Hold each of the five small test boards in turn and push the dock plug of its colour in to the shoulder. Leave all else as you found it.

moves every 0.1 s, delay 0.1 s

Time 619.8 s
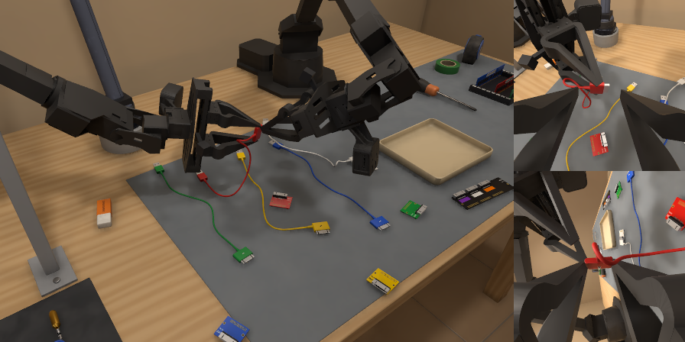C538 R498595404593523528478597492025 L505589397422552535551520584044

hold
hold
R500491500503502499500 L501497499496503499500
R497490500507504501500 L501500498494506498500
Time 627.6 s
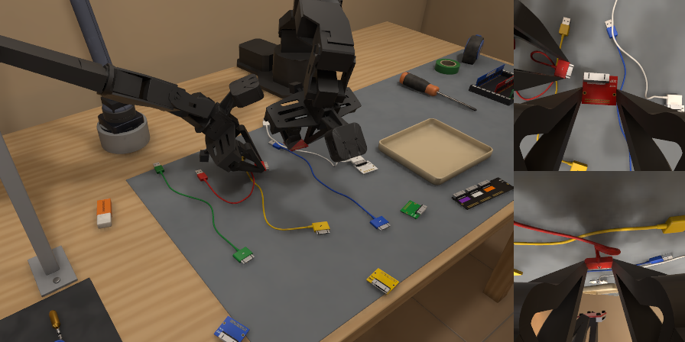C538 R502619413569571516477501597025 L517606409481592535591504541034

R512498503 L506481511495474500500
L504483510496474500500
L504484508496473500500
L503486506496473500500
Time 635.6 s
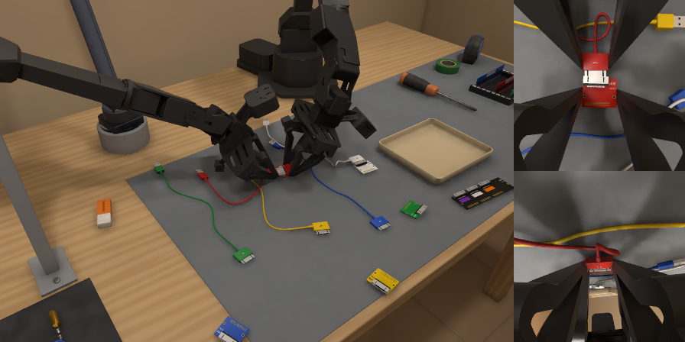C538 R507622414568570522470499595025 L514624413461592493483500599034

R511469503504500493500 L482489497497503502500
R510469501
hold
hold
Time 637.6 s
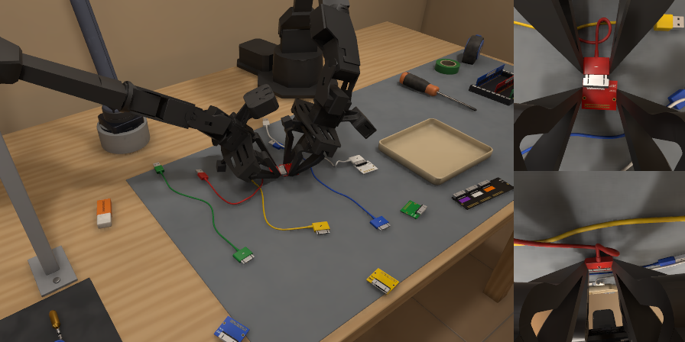C538 R508622414570567523471498596025 L514624413460592493483500599034

R509486498504502496500 L480490498498504501500
R512484496504502495500 L474490499498506502500
R513483494505502494500 L470490500
R514482494 L469489500
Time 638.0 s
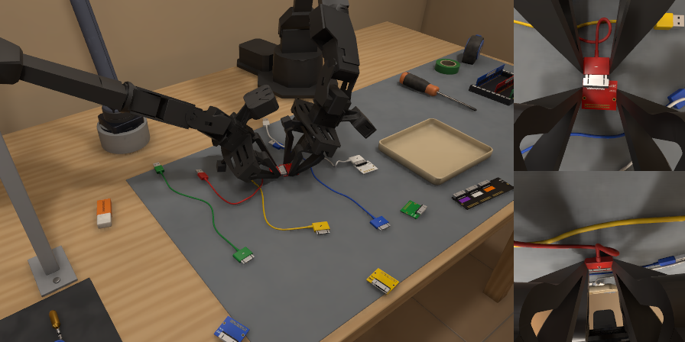C538 R508622415571567523472497596025 L514624414461592493483500599034

R515482493
R514482493503501494500 L469489500498506503500
R513483493 L472490499
R510486495502501496500 L484490497497503503500
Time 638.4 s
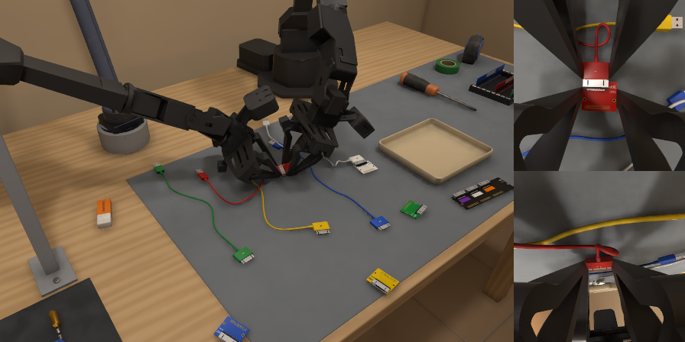C538 R509622415571566524472495596025 L513624414461592494484500599034

R505490497500500497500 L496491496497500502500
R503492498500500498500 L502491495497498502500
R502493499 L505492495497497501500
R501494500500500499500 L506492496
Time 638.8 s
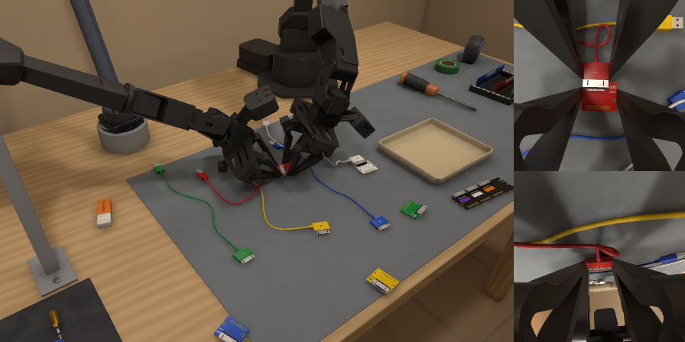C538 R509622415572565523473496596025 L514623413461592493484500599034

R501494500
hold
hold
R502493500501500499518
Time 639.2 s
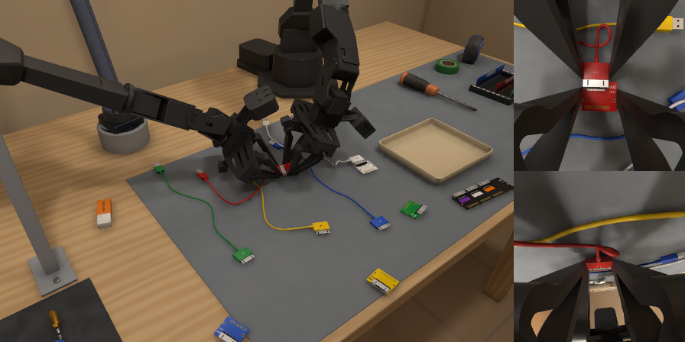C538 R509622415572565523472496596025 L514623413460591493483500599034

R503493500
hold
R503490499501500498500
R502477499502501496500
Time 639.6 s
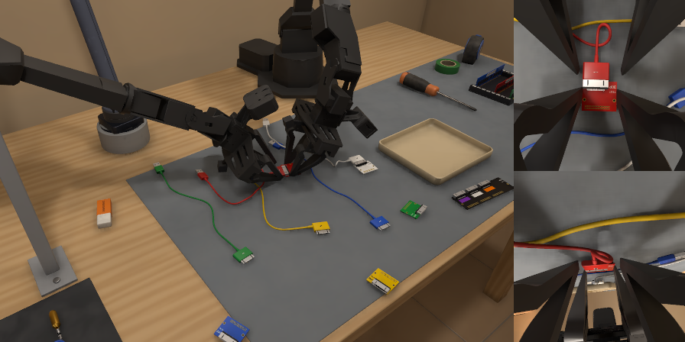C538 R509622415572566524472496596043 L515623413460592493482500598034

R498463499503500495500
R491455498
R486450497
R488448498
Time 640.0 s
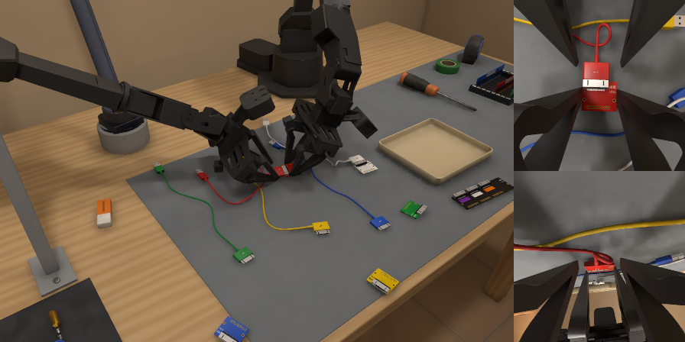C538 R507622415571566524472496596043 L515623413460592493482500598034

R491453500
R495460502
R499464503
hold
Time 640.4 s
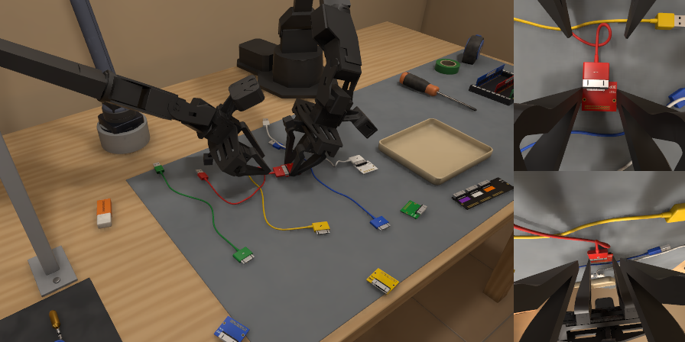C538 R503617413571566524472495596043 L515623413460592493482500598034

hold
R500465503 L501478494496500500500
R497463501502500495500 L501463491495499499500
R491461498501501496500 L503443484495498499500
R485460495500502497500 L505428474494496499500
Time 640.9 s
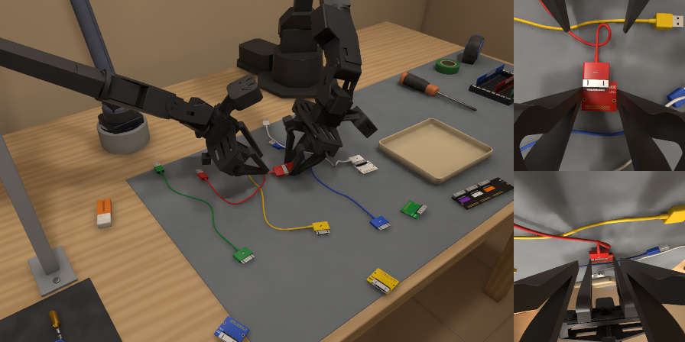C538 R502616413571566524472496596043 L515623414460592494482499598034

R480462492499502499500 L509430464496494500500
R478465490499503499500 L513440456497492500500
R478468490499503500500 L517450447497489500500
R478471489499504500500 L519464441498487500500
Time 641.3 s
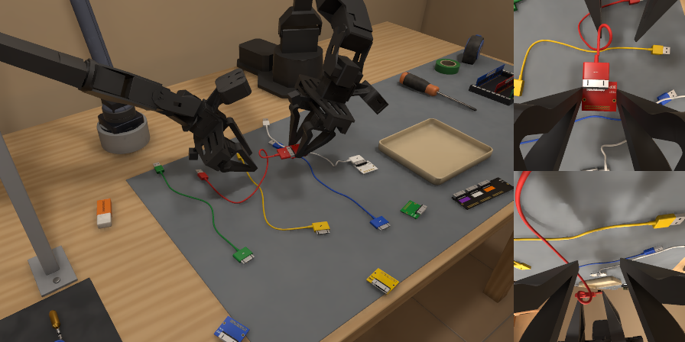C538 R496613410570569520475497597043 L516606405461592490476500597034

R479474490498503500500 L519478437499486500500
R480476490498503500500 L519488434498486500500
R483478492498503499500 L519499434498486500500
R486478494499502498500 L519509434498486500500
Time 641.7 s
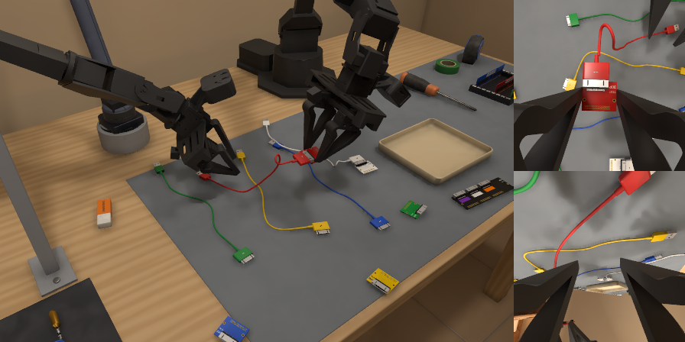C538 R489613406567572515479499598043 L522598387463591484462501593034

R491478497 L518521437498487500500
R495478498501501497500 L517530441497488500500
L515537450497490500500
L512540459498492500500
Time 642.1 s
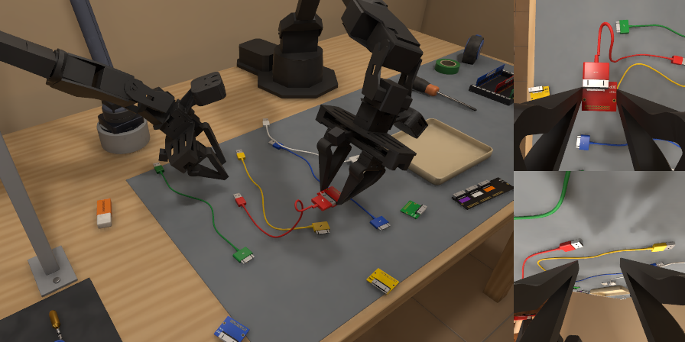C538 R485614404566574512481502598043 L527604368465591478449501586034

R501476502502500496500 L508540472498494500500
R501476502 L504537483499496500500
L502527490
L501516492
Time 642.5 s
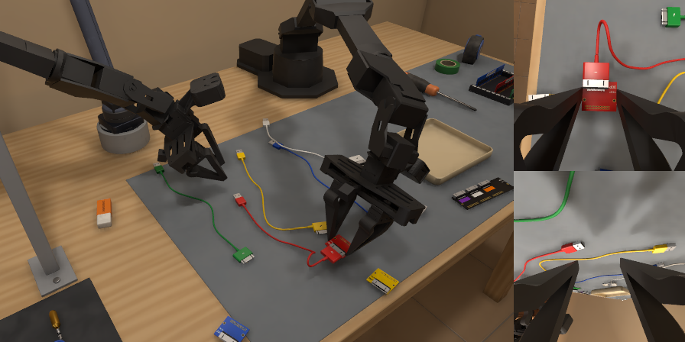C538 R485614404566575511481502598043 L529619359467591477443501582034

hold
L500498494
hold
hold
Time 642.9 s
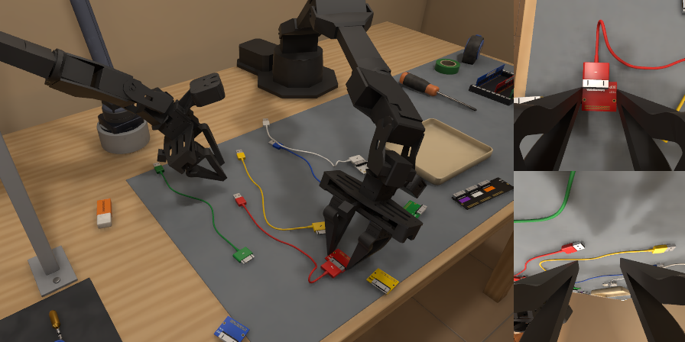C538 R485614404566575511481502598043 L530624358467591476442501582034

L500498496498500500514
hold
L500498497
hold
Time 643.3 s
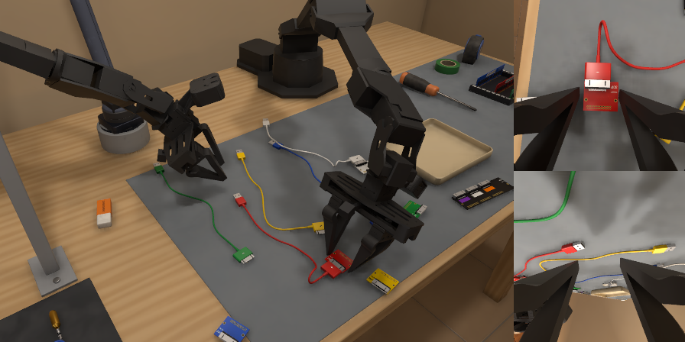C538 R485614404566575511481502598043 L530624357467591475442501581045

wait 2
L500475500496503499500
L502455501494505497500
L503446504492511494500
L503441505491517492500
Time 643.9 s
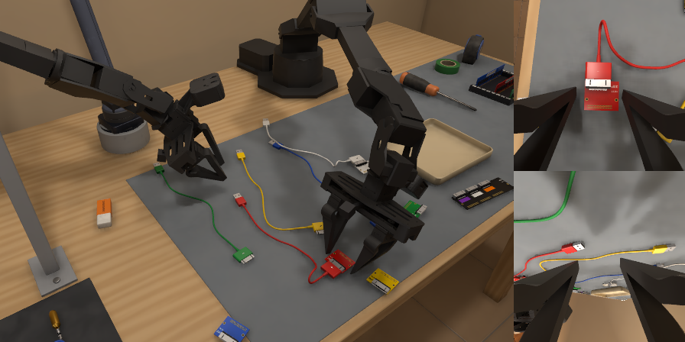C538 R485614404566575511481502598043 L530624358467591476444502583048

L501444505490521490500
L498453506490523490500
L496458505490524490500
R502476502502500496496 L495460505491524490491
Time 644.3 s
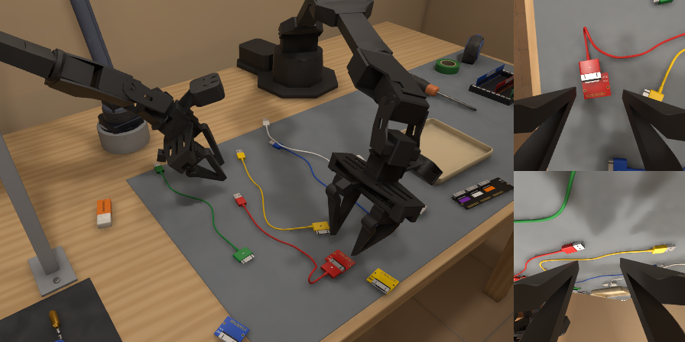C538 R485614404566575511481502598043 L531617361470593478462509592048

L495463505491524491500
L495464505492524491500
L495465505491524491500
L495466505492524491500
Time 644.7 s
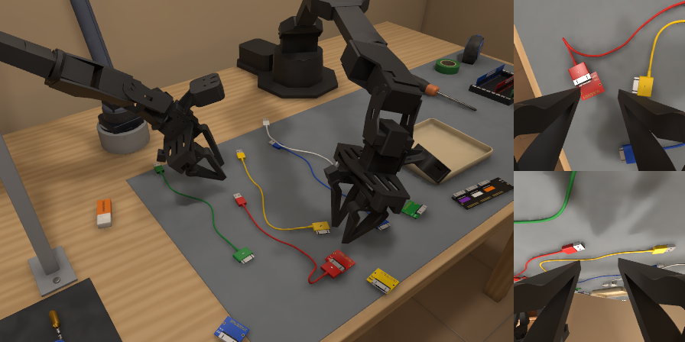C538 R484614404565575511481502598039 L530614363473595482488515598039

L496467504492524491500
L496467504492524492500
L496468503492524492500
L495468503492524492500
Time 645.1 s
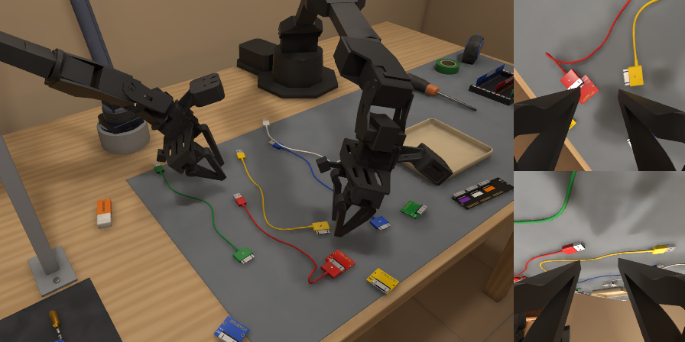C538 R484614404565575511481502598039 L529614366477596486516518597039

L495469503493524492500
L495470503493524492500
L496470503493525493500
L496470503493525493500
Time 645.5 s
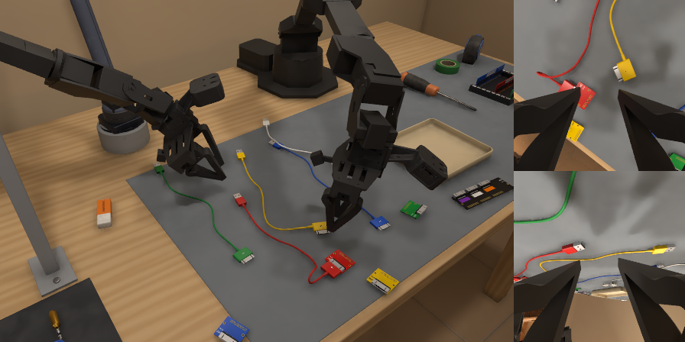C538 R484614404565575511481502598039 L528614367481598489542518589039

L496470503494525493500
L495470503494524493500
L496471503494524493500
L496472503494524493500
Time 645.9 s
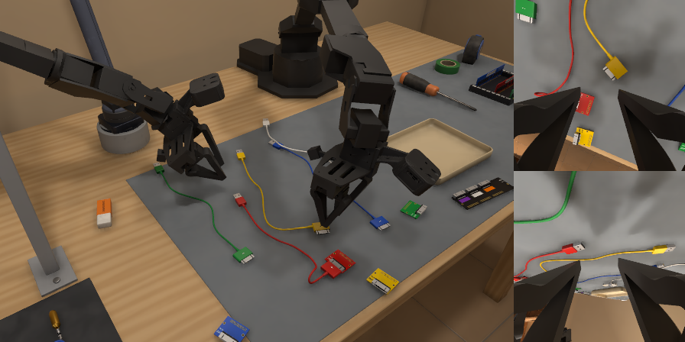C538 R484614404565575511481502598039 L527614369485599493565515574039

L497473503494525493500
L496474503495525494500
L496474503495525494500
L496475503495524494500
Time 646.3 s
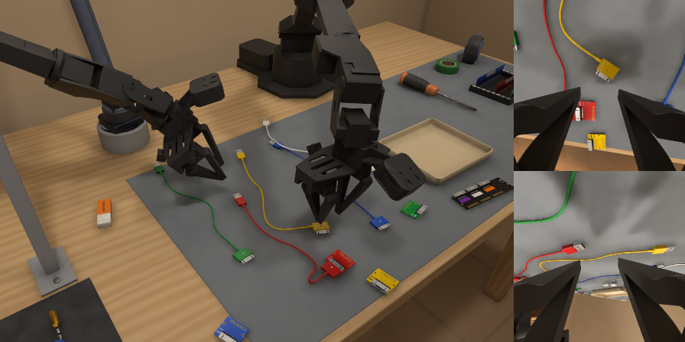C538 R484614404565575511481502598039 L526614371490599496584511554039

L496479504496524494500
L496484503497524495500
L496494502499522496500
L497502502500519496500
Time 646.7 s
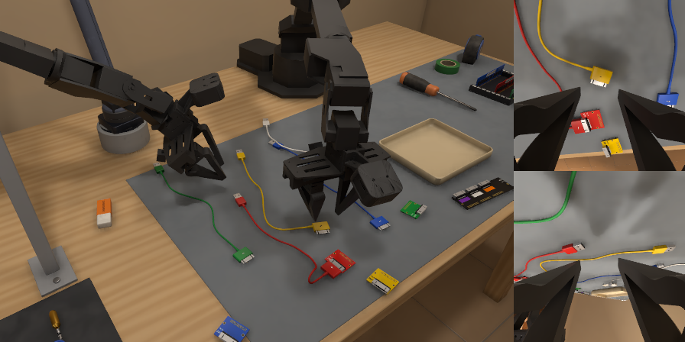C538 R484614404565575511481502598039 L526616373494600499595506530039

L498506502501515497500
L498508502501510498500
L499506501500506499500
hold
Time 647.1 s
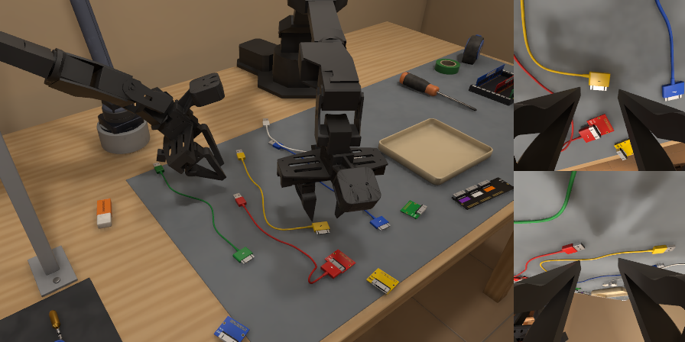C538 R484614404565575511481502598039 L525618374497600501599502512039

hold
hold
L498499499
L497502499499500500500
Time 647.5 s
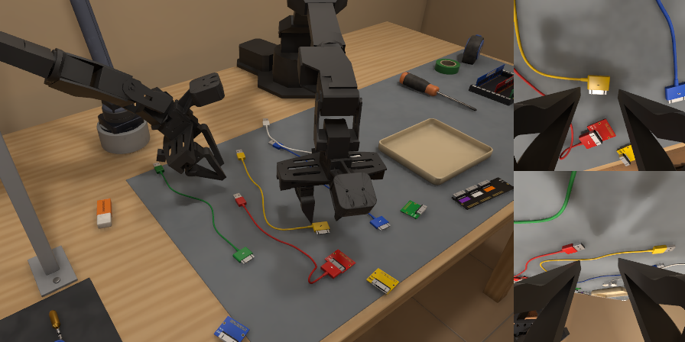C538 R484614404565575511481502598039 L525619374498600501599502510039

L497505499
L497508499
L498509499
L498509499
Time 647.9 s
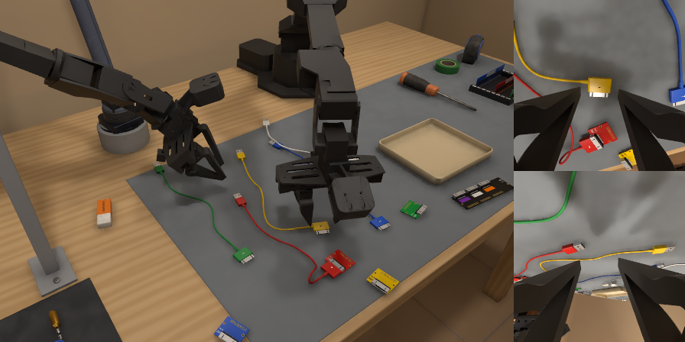C538 R484614404565575511481502598039 L525621374498600501599502510039

L499506499
L499504499
hold
hold
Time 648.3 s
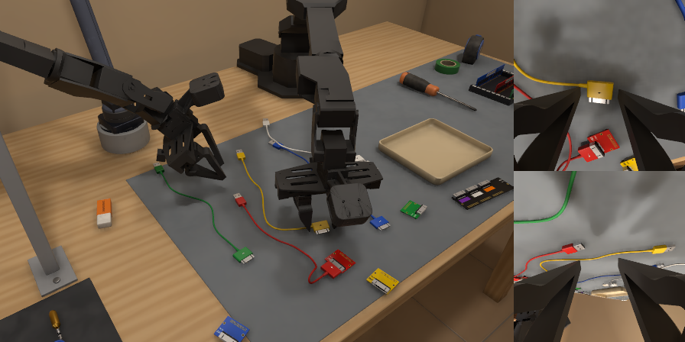C538 R484614404565575511481502598039 L525624374498600501599502510039

hold
hold
L499498499499500500461
hold
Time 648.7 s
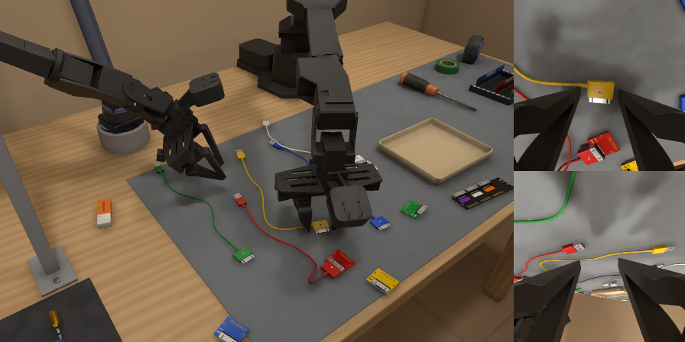C538 R484614404565575511481502598039 L525624374498600501599502510039

L501498499
hold
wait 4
L500474498496499500500
L497452499494497500500
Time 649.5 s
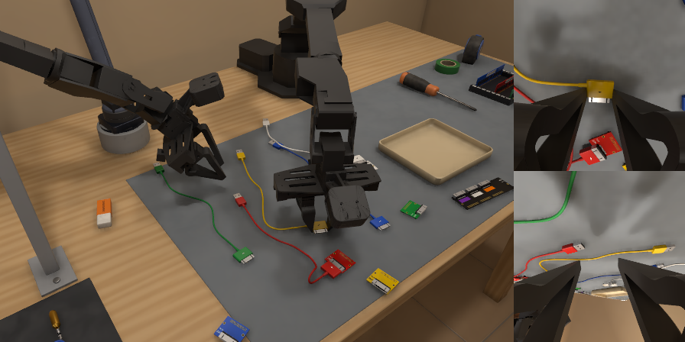C538 R484614404565575511481502598039 L524624374497600501600502510025

L495437505494492500500
L492425511494486500500
L491428515495482501500
L490439517496479501500
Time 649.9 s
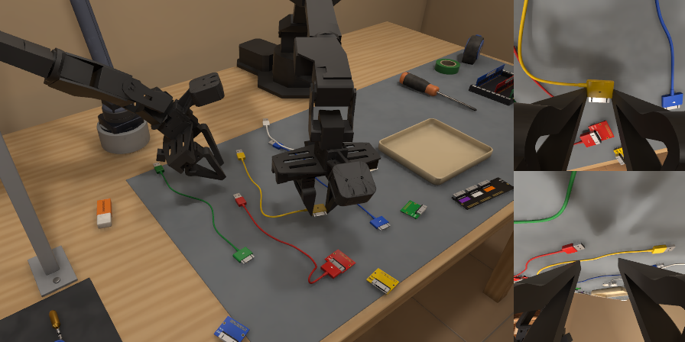C538 R484614404565575511481502598039 L523615377497600501598502520025

L490450518496478501500
L490456518495477501500
L490461519495477501500
L489465518495477501500
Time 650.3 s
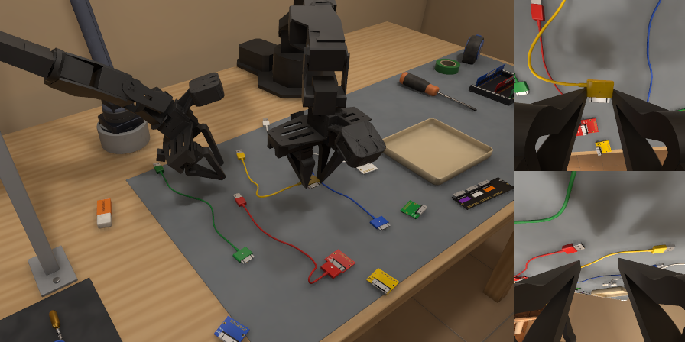C538 R484614404565575511481502598039 L520607383497600502590502544025

L489469518495477501500
L488471519495477501500
L488474519495477500500
L489476519495477500500
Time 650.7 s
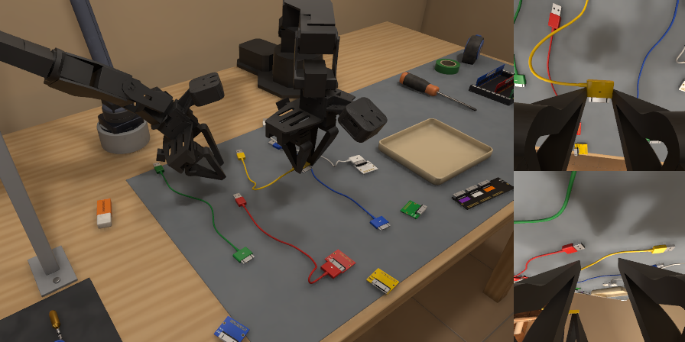C538 R484614404565575511481502598039 L518604390497600502575501566025

L489479519495477500500
L490481519496477501500
L490483518496477501500
L490485518496477501500
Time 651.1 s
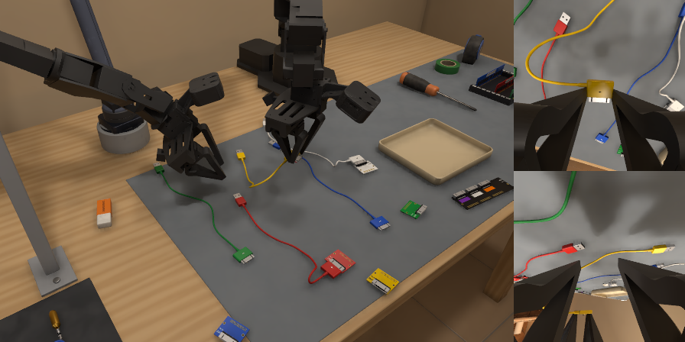C538 R484614404565575511481502598039 L515604396497600502556500583025

L489487518495477501500
L489489519495477501500
L490492519496477501500
L490496519496477501500
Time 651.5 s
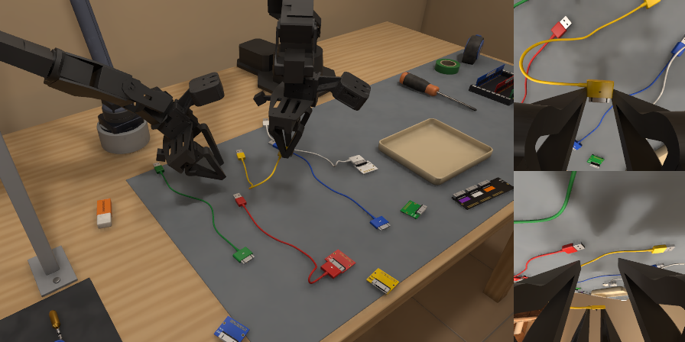C538 R484614404566575511481502598039 L512606402497600502532499595025

L490500518496477501500
L490505518496477500500
L490516517498479500500
L491527515500481500500
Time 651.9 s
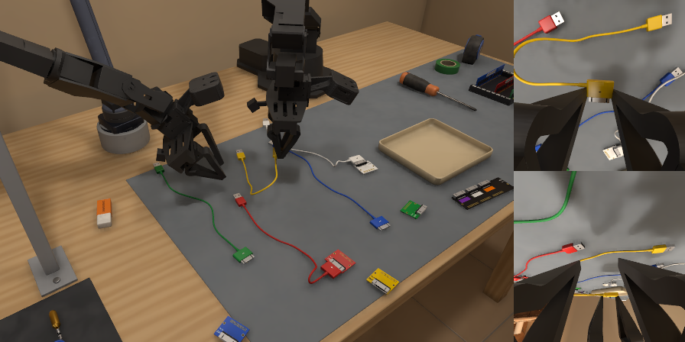C538 R484614404566575511481502598039 L510610408497600502509498600025

L493530512500486500500
L495530508499490500500
L496527506500494500500
L497520503
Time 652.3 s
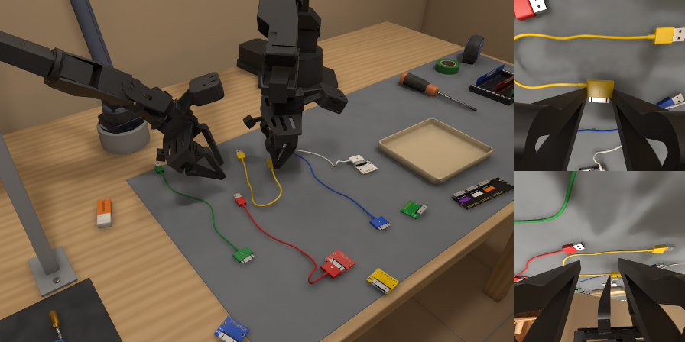C538 R484613404566575511481502598039 L508620413497600502490498599025

hold
hold
L499502500
hold
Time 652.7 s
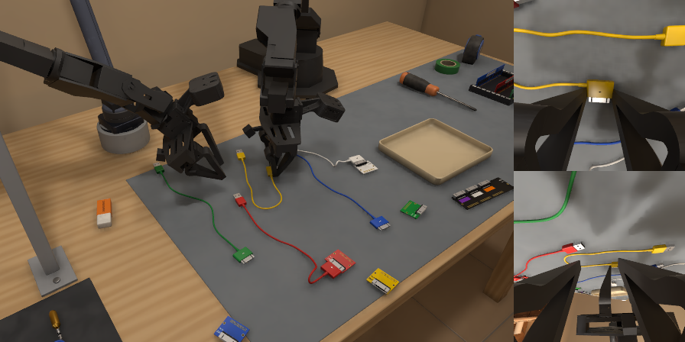C538 R484613404566575511481502598039 L508624413497600502488498599025

L499500500499500500514
hold
hold
hold
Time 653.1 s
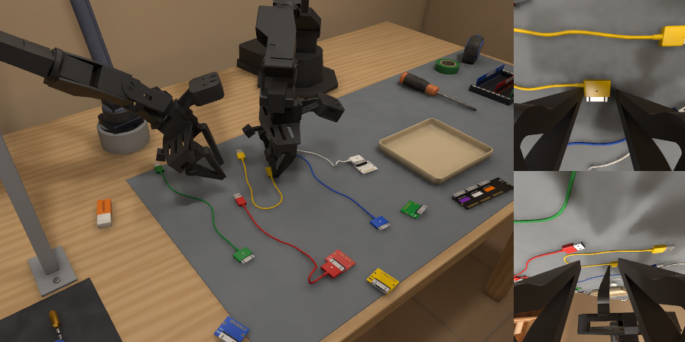C538 R484613404566575511481502598039 L508624414497600503488497599037

hold
hold
hold
R506482504502499497500 L500482492496499501511
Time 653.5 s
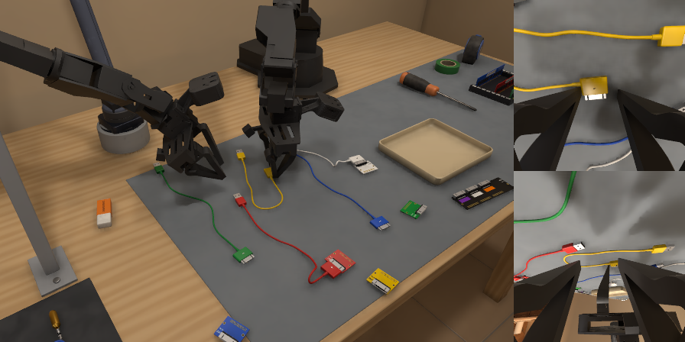C538 R484613404566575511481502598039 L508624414497600503488497599037

R510486506 L502466486495498502500
R517488509501499498500 L510459474494495505500
R523491510500499498500 L518457463493492508500
R526496510500498499500 L526461453492489511500
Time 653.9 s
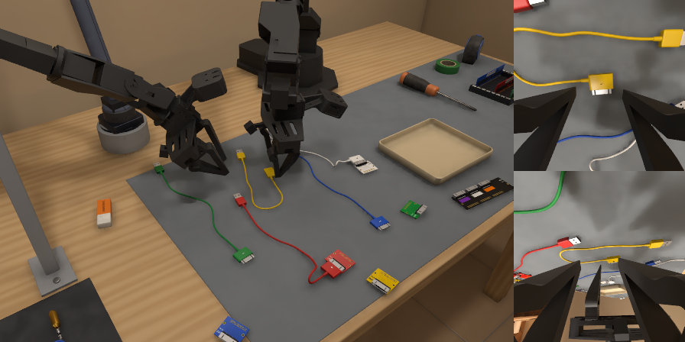C538 R486612405566574512480501598039 L509620411495600503486497599048

R528496511500498499500 L531468447491487513500
R529495511501497498500 L532478445492486513500
R530494511501497498500 L532485444492485514500
R530494511501497498500 L532489443492485514500
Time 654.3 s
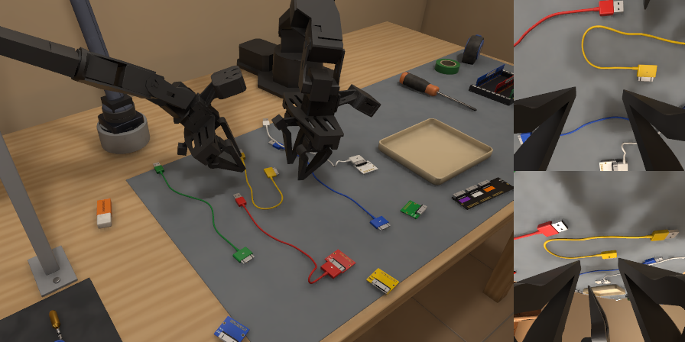C538 R493613409565574514477503597039 L517612396482598493473502596048

R530494511501497498500 L533491443491486514500
R529496511501497498500 L534493443491486514500
R528497510501496498500 L534494443491485513500
R525498509502496498500 L534496444492485513500
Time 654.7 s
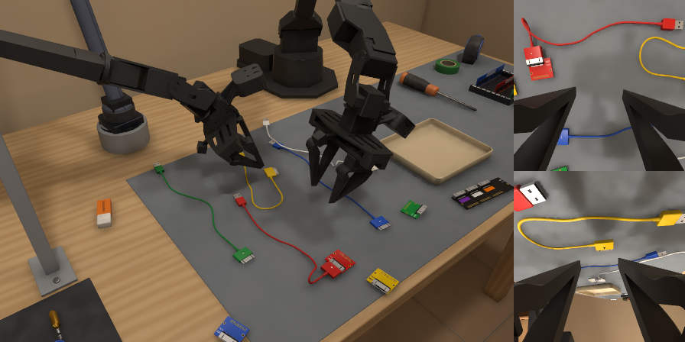C538 R501614412565574516473503596039 L527611380470594482458504591048

R521499508502497498500 L534498445492485514500
R516498506502498498500 L533500447492486514500
R512496505 L532501449492486513500
L529503454493488511500
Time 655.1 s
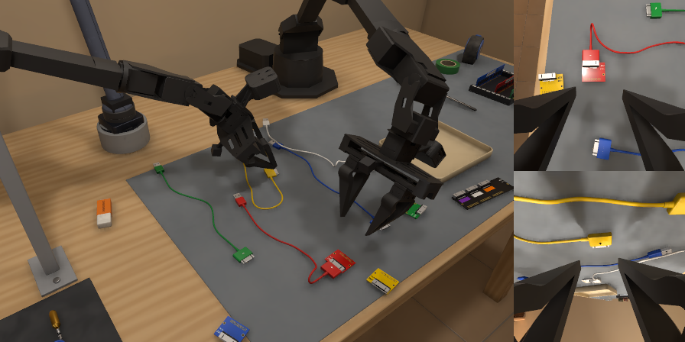C538 R506616414565574519469502595039 L535612365462588472446503584048

L524504461493490510500
L518504470494492507500
R505491500501500497500 L512503479
L507499486496497502500
